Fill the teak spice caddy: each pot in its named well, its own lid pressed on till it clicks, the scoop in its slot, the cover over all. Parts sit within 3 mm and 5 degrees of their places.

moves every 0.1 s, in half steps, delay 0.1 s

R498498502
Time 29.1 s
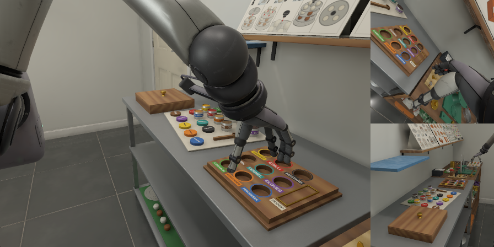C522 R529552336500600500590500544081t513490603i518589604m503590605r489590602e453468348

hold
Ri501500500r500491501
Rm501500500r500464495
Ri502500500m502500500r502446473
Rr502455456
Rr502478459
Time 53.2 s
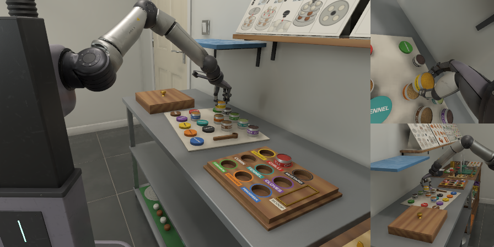C522 R544578497500600500582500557040t513512605i520565605m505564605r491536547e469488469

R543500360498518500500t501508499i499495500m500497500
R543500360500518500500m500498500
R545500360500518500500t501509499m500497499r500500501e547498448
R545504360498518498500e547504450
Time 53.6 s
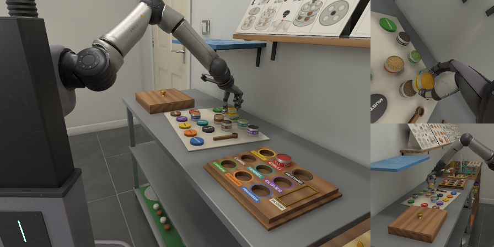C522 R551578475500600500587500549041t513512605i520565606m505565606r491536547e476487461

R545506362496518498500t500508499e548512456
R543510362492518496500m500498499e546518460
R543510364492518496500
R543510364490518497500m500497500
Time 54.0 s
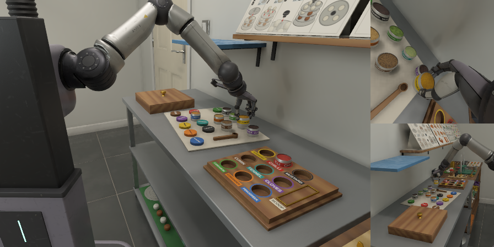C522 R558580453501600498592500540041t513512605i520565606m505565605r491536548e483489454

R545510366492518496500t501510499i500494499
R542514374490518497500t501511499i500493499m500496500r500500499
R536518386492516496500t501510499m500496499
R528524414490512497500t501509499i499494499m500497499
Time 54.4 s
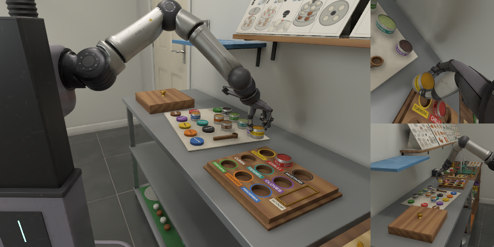C522 R566582432502600493595500531040t513512605i520565606m505565606r491536548e490494449

R517528441492508496500t501507499i499495499
R508522470t501506499i499496499m500498499r500499501
R503512486496502498500r500499502
Rt501509499i499495499m500497499
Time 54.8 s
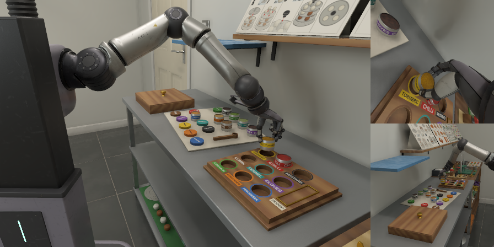C522 R569586422503599489596500526041t513512604i520565605m505564605r491535548e493498446

R498500500t501514498i499492499m500495499r500501500
Rt501517498i499491499m500494499r500501499
Rr500501498
Rt501515498
Rt501512498i499492499m500495499
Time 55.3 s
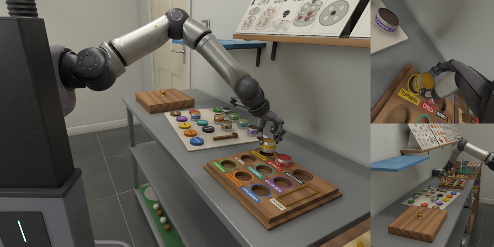C522 R569586422503599488596500526040t514513605i520565605m505564605r491536547e493498446

R496498502t501509499i500493499m500496499
R496498504t500507499i500495499m500497499
Rt500506499m500498499r500500501
Rm500498500r500499501
Rt501509499i499494500
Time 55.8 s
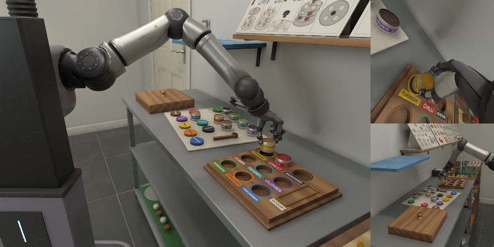C522 R569586422503599488596500526041t513512604i520565605m505564605r491536548e493498447

Rt501514498i499492499m500495499
Rt501516498i499491499m500494499
Rt501515498r500501499
R498500498t501511499i499493499m500496499
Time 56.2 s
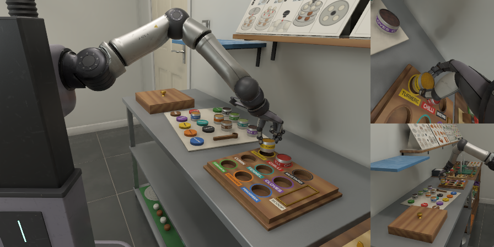C522 R569586422503599488596500526040t513512604i520565605m505564605r491535548e493498447

R498504496t501509499i499494499m500497499
R498508496t500507499i499495499m500498499
R498510498t500507499r500499501
R498512502
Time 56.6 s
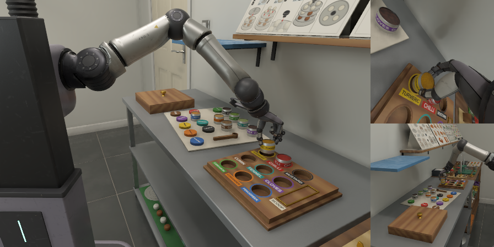C522 R569588422503599488596500526041t513512604i520565605m505564605r491536547e494499446

R498512504t501511499i499494499m500497499
R498512504504500500500t501515498i499492499m500495499
R498514500510500501500t501516498i499491499m500494499r500501499
R498516496516500501500
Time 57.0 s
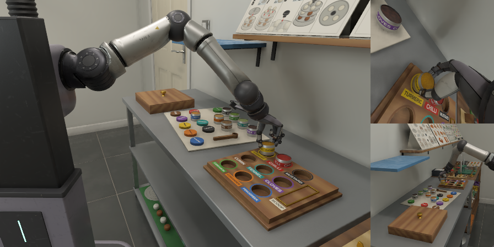C522 R569590422503599490596500526040t513512604i519565605m505564605r491535548e494500445

R500518492518500501500t501515498m500495499
R500514494514500501500t501513498i500493499m500496499
R498510496t501510499i500494499m500497499
Rt501509499m500498500
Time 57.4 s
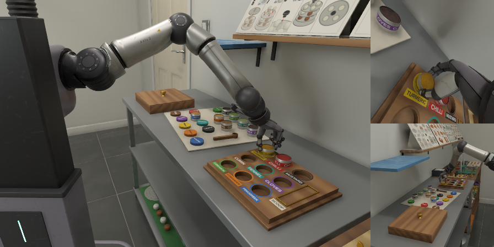C522 R569593421502600498596499526040t513512604i520565605m505564605r491536547e496502442

R498500500502500500500t501508499i499495499
Rr500499501
Ri499494499
Rt501510499i499493499m500496499
Rt501505500i500497500m500498500
R498498502t500501500i500501500m500501500r500501499
Rt500499500i500502500m500502500
Rt500497500i500503500m500503500
R498488502t500496500i500504500m500504500
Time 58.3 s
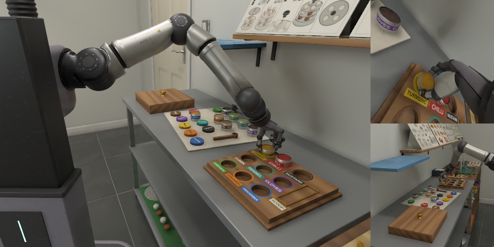C522 R569593421502600499596499526043t513511604i520567605m505566605r491536547e497502442

R498470502t500493500i500507500m500508500r500499502e492482500
R494454508t500495500r500499504
R489444523500498500500r500499504
R478450547500496502500r500499505
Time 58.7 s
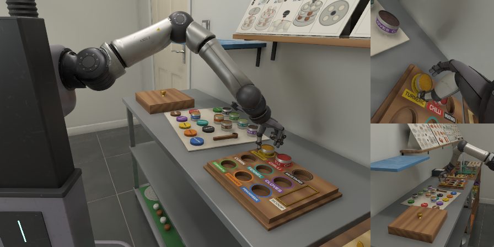C522 R569588422502600499596499526056t513505605i520573605m505573606r492535550e495498443

R466464580500494502500r500499504
R455482608502490502500r500499504
R447492631502488502500
R443498641502488502500
